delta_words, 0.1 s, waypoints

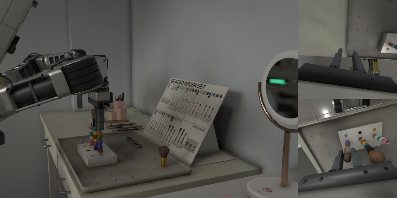R -169 258 1051, 0 100 0, -42 0 91, 23. L -301 240 1355, 0 100 0, 24 0 -97, 30. Base. Camera 1147, 0 16 99, 100 0 0

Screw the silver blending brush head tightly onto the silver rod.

R right 0 ccw 40 L right 1 tipaway 0 B500500500
